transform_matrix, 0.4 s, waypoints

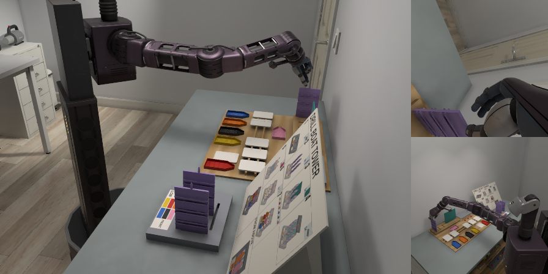R 641 -443 985, 38 -32 -87, 65 76 1, 18, tips 12 24 105, 20 55 105, 5 55 106, -8 33 56, -18 32 50. Base. Camera -268 -1389 1419, 41 78 -47, 89 -46 1
matrix: -0.659 0.646 0.384 0.641 0.563 0.763 -0.317 -0.443 -0.498 0.007 -0.867 0.985; gripper: 0.018; thumb: 0.012 0.024 0.105; index: 0.020 0.055 0.105; middle: 0.005 0.055 0.106; ring: -0.008 0.033 0.056; little: -0.018 0.032 0.050
base: 0.000 0.000 0.000

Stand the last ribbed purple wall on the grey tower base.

matrix: -0.658 0.648 0.384 0.644 0.563 0.762 -0.321 -0.448 -0.500 0.005 -0.866 0.952; gripper: 0.019; little: -0.017 0.033 0.049
